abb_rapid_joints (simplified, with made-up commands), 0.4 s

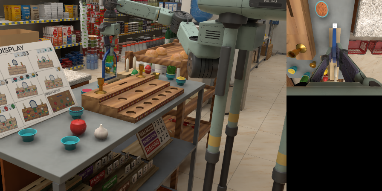R joints 56 111 -82 82 -70 101 -61, 765 -113 171, -1 0 -100, 100 1 -1, 10. Torso joints 611. Base. Camera -164 1206 475, 45 -83 -31, -87 -49 5
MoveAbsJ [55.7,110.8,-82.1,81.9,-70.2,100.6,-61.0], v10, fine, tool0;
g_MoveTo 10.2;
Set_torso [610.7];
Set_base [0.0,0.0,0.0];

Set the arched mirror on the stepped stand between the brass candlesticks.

MoveAbsJ [55.2,111.9,-81.3,80.5,-69.4,101.9,-61.4], v30, fine, tool0;
g_MoveTo 6.5;
Set_base [-0.2,-0.1,0.0];
